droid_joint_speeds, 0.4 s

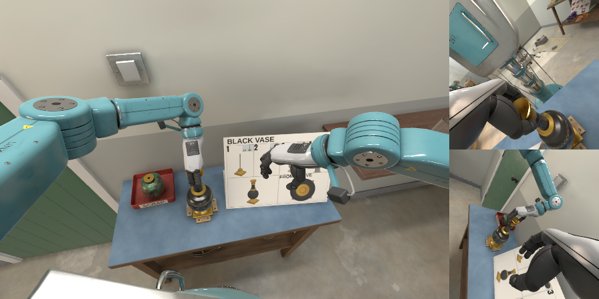R joints 75 48 -83 125 -115 56 -160, 385 -82 1084, 0 0 -100, 51 86 0, 46, tips 15 17 124, 24 77 125, 6 78 126. L joints 78 23 -99 62 117 -90 -124, 425 154 975, -1 -2 -100, 93 36 -1, 25, tips 16 -26 124, 23 -65 125, 7 -67 125. Torso joints 440. Base. Camera 108 12 1494, 65 10 -75, 15 -99 0

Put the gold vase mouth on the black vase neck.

[0.01, 0.00, 0.00, 0.00, 0.01, 0.01, 0.00, 0.52, 0.000, 0.000, 0.000, 0.000, 0.000, 0.000, 0.000, 0.000, 0.000, 0.15, -0.40, -0.34, -0.08, -0.37, -0.41, -1.19, 0.73, -0.005, 0.084, 0.032, 0.007, -0.047, 0.015, 0.001, -0.046, 0.018, -0.002, 0.000, 0.000, 0.000]
